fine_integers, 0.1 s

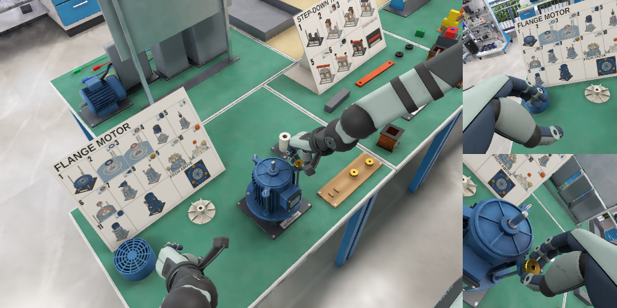R 530 -139 188, 0 0 -100, 100 -8 0, 18, tips 14 24 104, 20 55 105, 4 54 105, -8 36 47. L 502 226 229, 22 -46 -86, -90 -43 0, 38, tips 13 -14 104, 20 -65 106, 5 -65 106, -8 -34 56. Base. Camera 179 297 902, 53 -35 -77, -64 -76 -10
53007,-13920,18796,-23057,-21286,-18,1798,1353,2369,10432,1978,5466,10528,438,5386,10496,-813,3551,4699,50240,22554,22865,23587,-14838,6462,3833,1275,-1383,10448,1995,-6497,10562,480,-6455,10566,-849,-3357,5550,0,0,0

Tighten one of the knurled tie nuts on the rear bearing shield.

53113,-13930,18846,-27531,-15081,-7,293,1366,3535,10120,1851,4716,10318,511,4891,10267,-811,3572,4672,50245,22616,22856,23588,-14843,6462,3825,1294,-1398,10449,1999,-6503,10560,477,-6461,10563,-847,-3357,5561,-2,-9,-4
